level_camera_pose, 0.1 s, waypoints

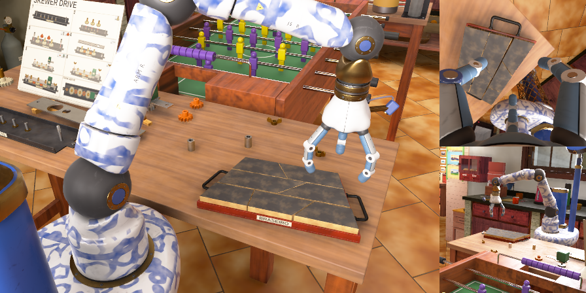R 230 469 673, -1 100 -1, -32 -1 -95, 96, tips 0 -56 147, 49 28 146, -48 28 146. Base. Camera 627, -1 54 84, 100 1 0
R558617418499600499468499405096t500500500i500500500m500500500 B500500500

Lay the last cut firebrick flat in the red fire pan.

done
